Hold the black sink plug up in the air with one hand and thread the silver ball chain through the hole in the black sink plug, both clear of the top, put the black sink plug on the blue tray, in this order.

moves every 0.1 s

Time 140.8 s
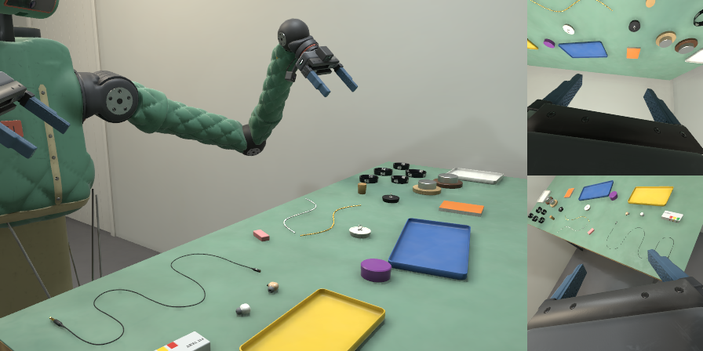C514 R413530429577563509499516401110e294584380 L549518549555568451571493570110e484566662

R498499500 L498498500
Re495493497
Re486481491
Re480473488
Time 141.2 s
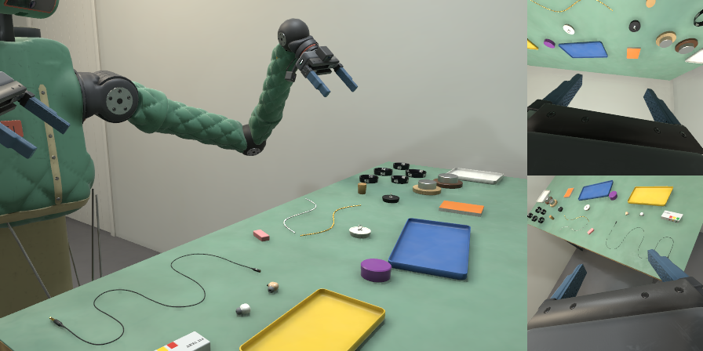C514 R413530429577563509498516401110e291580378 L549518549555568451571493570110e485566661

Re479471488
Re480470489
Re482471491
Re487479494
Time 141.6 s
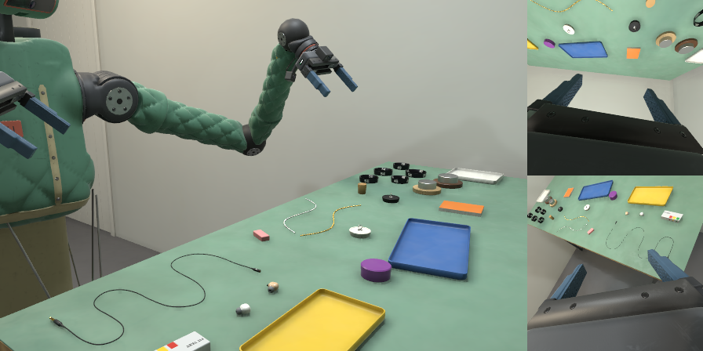C514 R413530429577563509498516401110e282567373 L549517549555568451571493570110e485566661

hold
hold
hold
R503500503500499500460 L500500500501502499460
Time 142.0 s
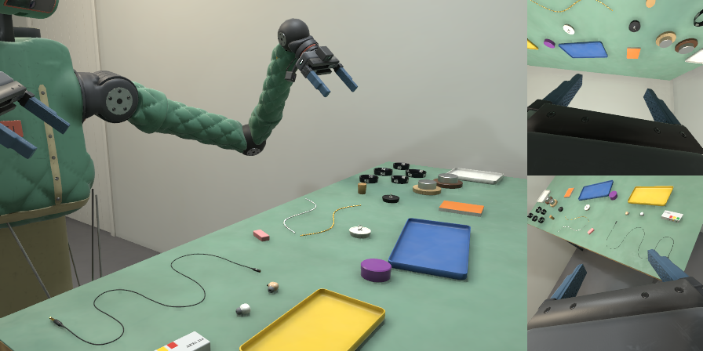C514 R413530429577563509499516401110e280564373 L549518549555568451571493570110e485566661

R508502508499498501460 L501502499503504499460
R517506515498496502460 L503507498505507498460
R526510521497494503460 L504510497508510498460
R533512526497492503460 L506513496510513497500
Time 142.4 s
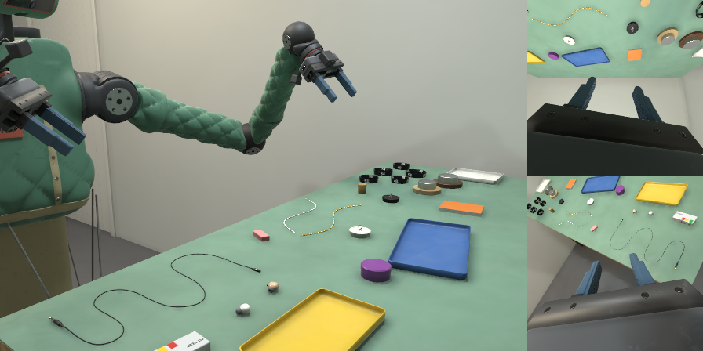C514 R423533436574566512505513401041e291565372 L551522548551571451579485560066e484565662

R536513530496491504469 L507514495511515497500
R538515532496490504500 L506515495511516497500
R538514531496490504500 L506514496511516497500
R537514530496491504500 L506514496511515496500
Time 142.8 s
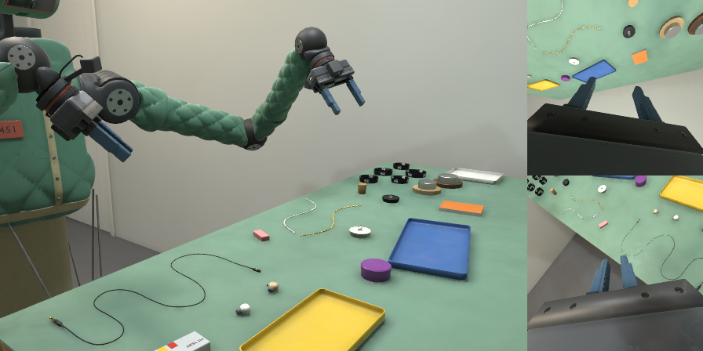C514 R440540449567572519519508402020e315567375 L555529546543577453589473536066e485561663

R537514531496491504500 L507514496511515496500
R538515531496491504500 L507514496511516497500
R538514531496491504500 L507515496511516497500
R538514531496491504500 L507515497511515497500
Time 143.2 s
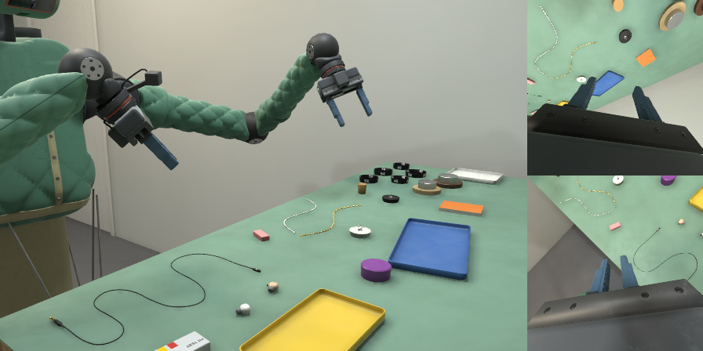C514 R457547463559577523532504405020e337566380 L559537544536583457593465509066e487555664

R537514531497491504500 L507514497511515496500
R537513530497490504500 L506514496511516496500
R538514530496490504500 L506514496512516497500
R537514530496491504500 L507514497511515497500
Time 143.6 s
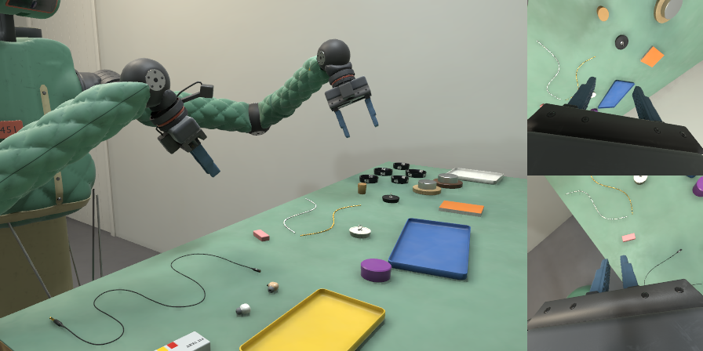C514 R474554476550583527545502411020e357563388 L562544542531588464590461481066e489547664

R537513531496491504500 L508514497511515496500
R537514531496491504500 L508515497511515496500
R537516530496491504500 L507514497511515497500
R536518529496491504500 L507514497511516497500
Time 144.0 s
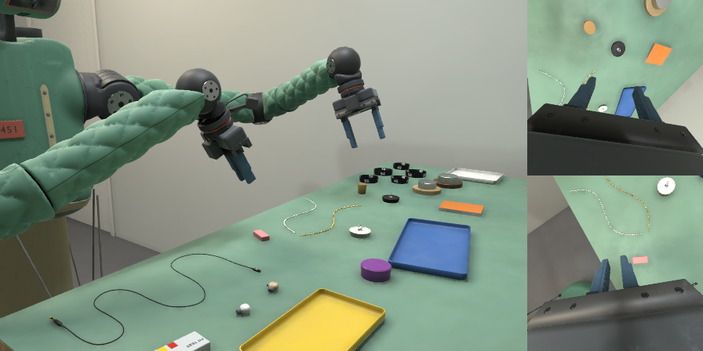C514 R491562489540587528557500418020e375560399 L566551541528592472581462455066e492537663

R534521527496491504500 L508513496511516496500
R531526527496491504500 L508514497512515496500
R529528525497491504500 L507514498511515497500
R526526522497492503500 L507514498511515497500
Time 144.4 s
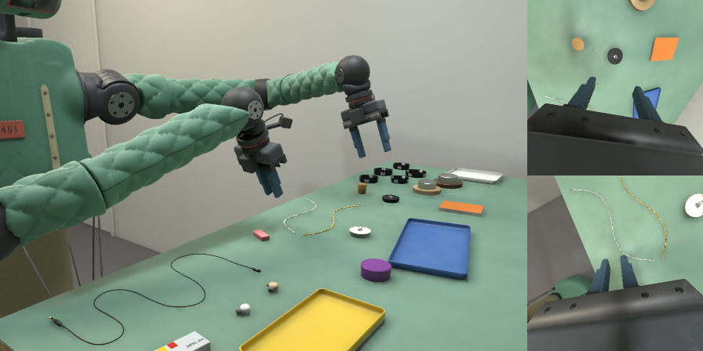C514 R505574500530591528568501426020e389558411 L571558539527595482566468432066e495524660

R522522519497493502500 L507514499511515496500
R515515514498495501500 L507514499511516496500
R508508508499497501500 L506515500511516497500e508469486
R503502503 L506515501511515497500e509470483
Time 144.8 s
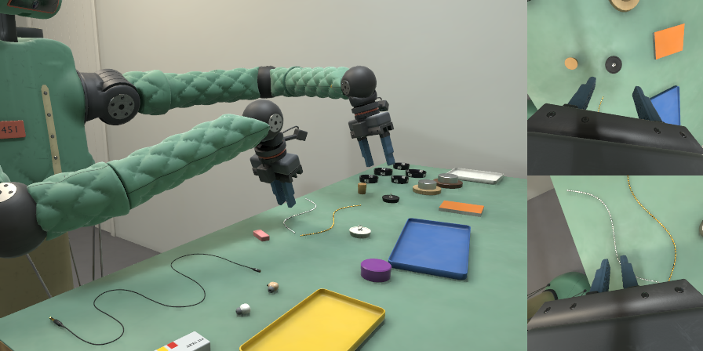C514 R511580505525593527572500431020e396558419 L574566539528595491546478414066e498513656

L507516501512515496500e509471482
L507514500511516496500
L506515500511515497500
L506513501510514497500
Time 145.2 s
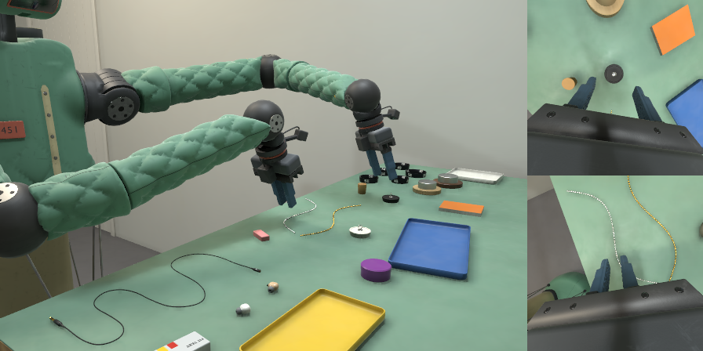C514 R512580505526593527572500431020e397558420 L578573539532595500525492403066e500504651

L506511501509512497500
L504507501506509498500
L501503500504505499500
L499501501
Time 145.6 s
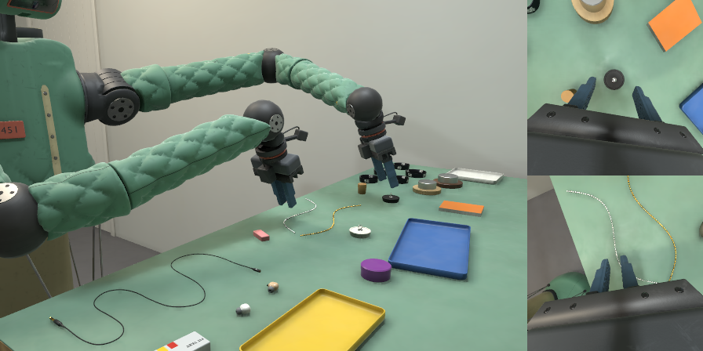C514 R512580505526593527572500431020e397558419 L580577539535594505513500401066e502499647

hold
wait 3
R498498501 L498497501
R498497501 L497495502
hold
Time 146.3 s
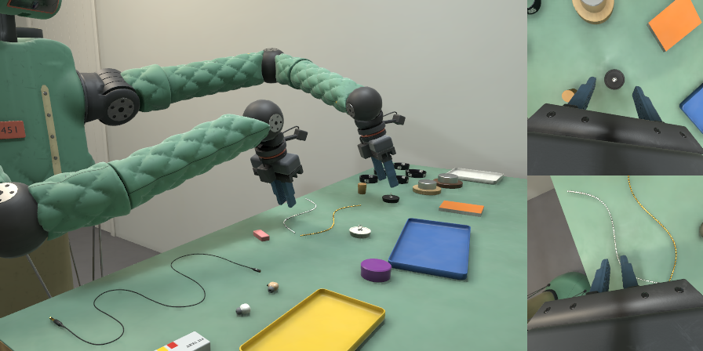C514 R511580506526593527572500431020e397558419 L580576539535594505513500401066e502499647

hold
hold
R499500501498500501497
R500503501496500503497
R503507503494500506500 L498498501
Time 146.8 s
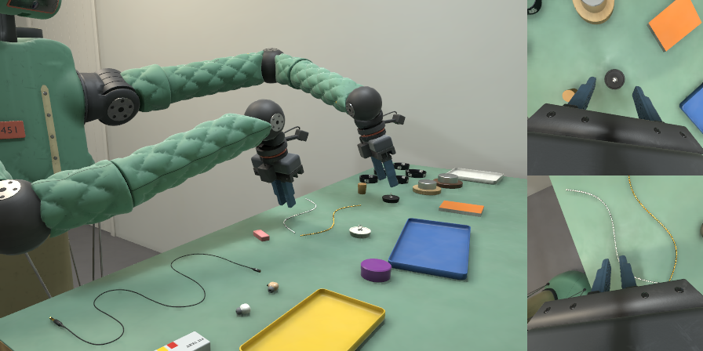C514 R512581506524594525572500431017e398556421 L580576539535594505513500401066e502499647

R504510503492500508500e518492522
R505512504491500508500
R504511503492500507500
R502509502495500504500
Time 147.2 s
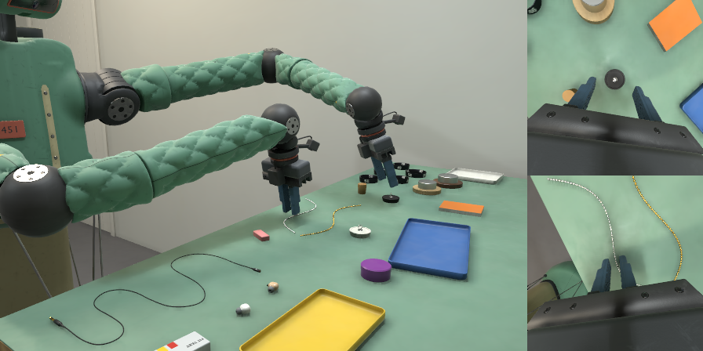C514 R514586507512598514572500431017e405552428 L580576539535594505513500401066e502499647

R501506501497500502500
R500504501 L498497500
R499501501
R499500500
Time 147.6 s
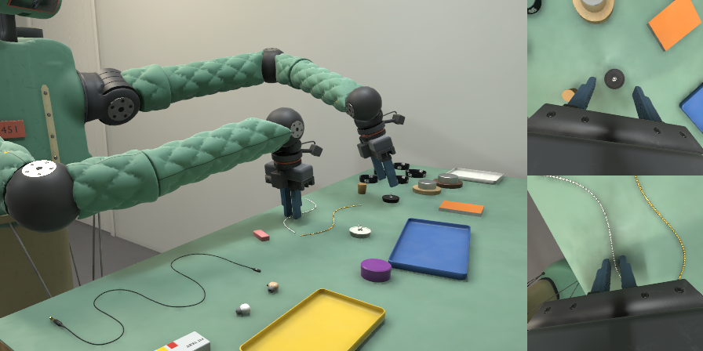C514 R515589508510599511572500431017e406551430 L580576539535594505513500401066e502498647

R499500500500500500483
hold
hold
L498498501
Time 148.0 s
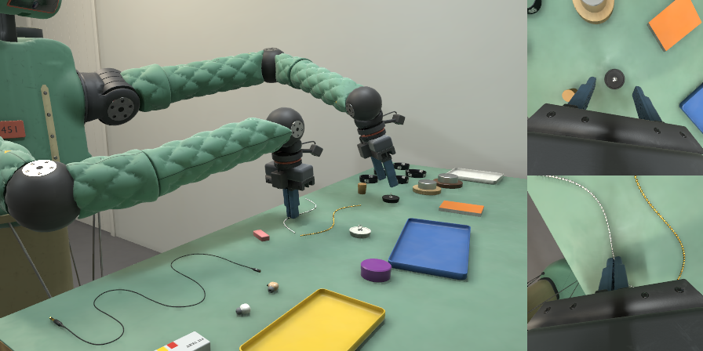C514 R515589508510599511572500431001e406551430 L580576539535594505513500401066e502498647

hold
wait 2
R499498503 L499498501500502500496
R499495505501500499500 L499500501500505500500
R501489509 L499502502500508500500
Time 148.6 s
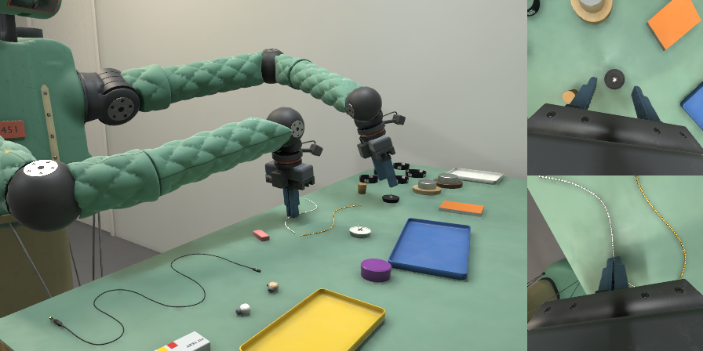C514 R515588509511599511573500431001e406551430 L580576539535594503510500401062e502499647

R502483512502500498500 L499503502500511499500
R503477518502500498500 L499503501500513499500
R503473521503500497500 L499503501500512500500
R505466527503500497500 L499502501500509500500
